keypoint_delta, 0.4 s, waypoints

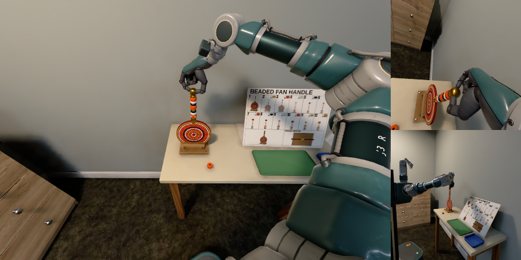R -9 235 474, 0 100 0, -86 0 51, 14, tips 20 26 107, 17 65 109, 7 45 62, -10 43 55, -22 42 51. Base. Head -25 42. Camera 553, 0 67 74, 100 0 0

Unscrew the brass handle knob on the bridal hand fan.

R500501497479499479520499521t499497500i499506500m500499503r500499502l500499502 B500500500 E501500
